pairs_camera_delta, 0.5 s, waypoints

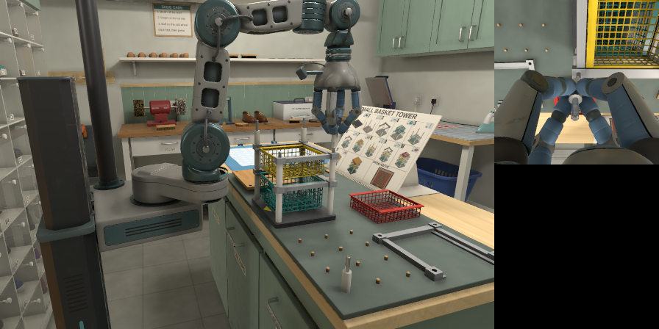R 221 -94 819, 2 96 26, 46 -24 85, 10, tips 0 -14 156, 12 0 157, 0 15 157, -16 0 157. Base. Camera 391, -1 -96 -26

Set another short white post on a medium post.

position x=+1 y=+1 z=+5 rotation rx=+0.1 ry=+0.0 rz=+0.0 grip=-10 thumb thumb_x=+0 thumb_y=+12 thumb_z=-7 index index_x=-21 index_y=+0 index_z=-12 middle middle_x=+0 middle_y=-20 middle_z=-12 ring ring_x=+19 ring_y=+0 ring_z=-11 | base forward=+0 left=+0 turn_left=+0.0
